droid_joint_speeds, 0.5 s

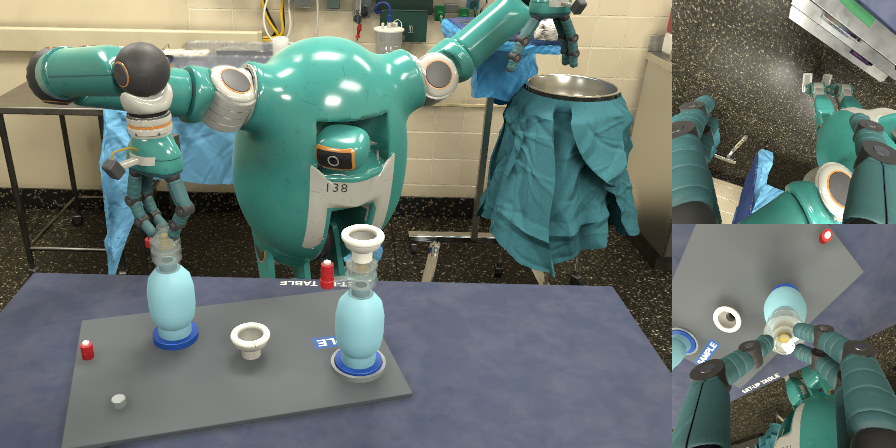R joints 71 103 -42 103 -71 99 -9, 388 -442 206, 0 3 -100, -84 -55 -2, 17, tips 0 -18 145, 12 17 146, -12 15 146. L joints 41 123 12 111 -42 111 -51, 256 357 360, 0 -1 -100, 0 -100 1, 126, tips 0 75 145, 12 -74 147, -12 -74 147. Torso joints 466. Base. Camera 1297 -594 647, -81 39 -44, 43 91 1

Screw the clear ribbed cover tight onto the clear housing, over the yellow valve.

[0.01, -0.02, -0.01, -0.02, -0.01, 0.01, 1.66, 0.98, 0.000, 0.000, 0.000, 0.000, 0.000, 0.000, 0.000, 0.000, 0.000, 0.00, 0.00, 0.00, 0.00, 0.00, 0.00, 0.00, 0.00, 0.000, 0.000, 0.000, 0.000, 0.000, 0.000, 0.000, 0.000, 0.000, 0.000, 0.000, 0.000, 0.000]
